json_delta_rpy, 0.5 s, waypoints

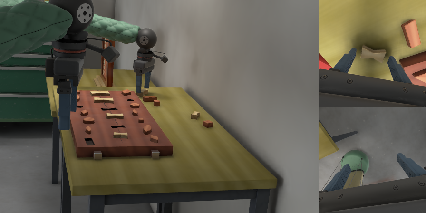R 493 -464 234, 0 0 -100, 0 -100 0, 110. L 680 686 -1, 0 0 -100, -42 -91 0, 76. Base. Camera 605 -1499 568, 7 96 -28, 100 -5 8

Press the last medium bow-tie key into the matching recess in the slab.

{"right": {"position": {"x": -0.2, "y": 0.0, "z": 0.0}, "rotation": {"roll": 0.1, "pitch": 0.0, "yaw": 0.0}}, "left": {"position": {"x": -0.1, "y": 0.4, "z": -10.9}, "rotation": {"roll": 0.0, "pitch": -0.1, "yaw": 0.0}}, "base": {"forward": 0.1, "left": 0.0, "turn_left": 0.0}}
